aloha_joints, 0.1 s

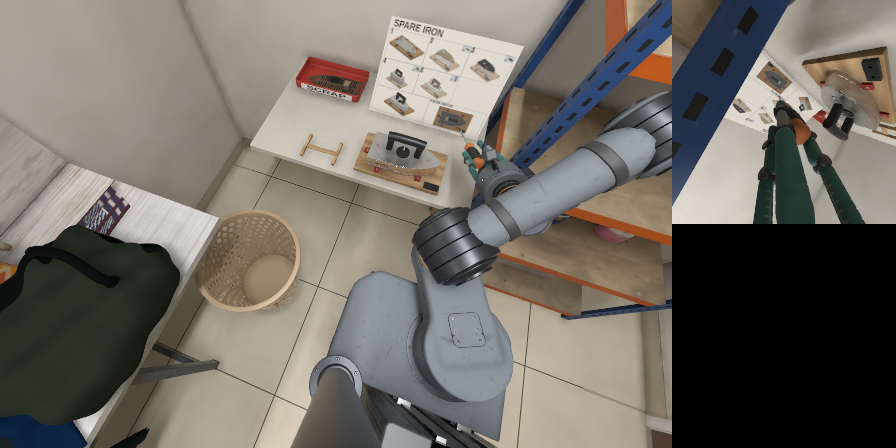R joints -24 68 55 139 97 84 -114, 620 -3 169, 84 31 -43, -48 7 -88, 38. Torso joints 868. Base. Camera -5 190 828, 37 14 -92, 36 -93 0
[-0.427, 1.194, 0.959, 2.431, 1.685, 1.470, -1.994, 0.30, 0.868, 0.000, 0.000, 0.000]

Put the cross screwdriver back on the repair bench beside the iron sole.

[-0.676, 1.430, 1.298, 2.256, 1.645, 1.861, -2.460, 0.19, 0.868, 0.000, 0.000, 0.000]
